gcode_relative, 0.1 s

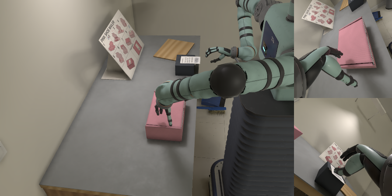R 263 -327 126, 79 -5 -61, 61 -4 79, 34, tips 13 17 104, 17 63 105, 3 63 105. L 488 162 145, -9 15 -99, -50 85 17, 81, tips 13 10 103, 18 -89 104, 3 -89 106. Base. Camera 419 962 937, 13 -75 -64, -99 -10 -8

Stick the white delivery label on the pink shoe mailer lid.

T1 G91 G1 X-7.2 Y-13.0 Z-1.3 A0.1 B-0.6 C-0.1 S35.4
T2 G91 G1 X-0.1 Y-0.4 Z0.1 A0.0 B0.0 C0.0 S80.0
